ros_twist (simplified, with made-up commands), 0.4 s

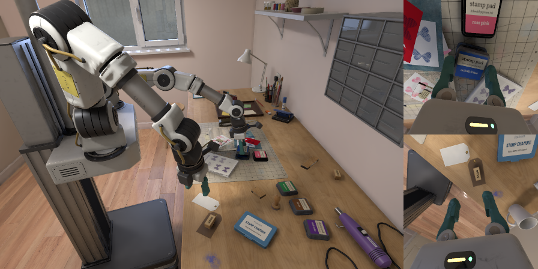R 303 -375 178, 13 12 -98, 67 -74 0, 42. L 599 -70 50, 15 -9 -98, -52 -86 0, 57. Camera 203 -833 627, 22 83 -51, 96 -29 -5

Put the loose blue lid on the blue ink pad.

right_twist: {linear: {x: 0.000, y: 0.000, z: 0.000}, angular: {x: 0.00, y: 0.00, z: 0.00}}
right_gripper: {position: 0.042}
left_twist: {linear: {x: 0.000, y: 0.001, z: -0.025}, angular: {x: 0.00, y: 0.00, z: 0.00}}
left_gripper: {position: 0.046}
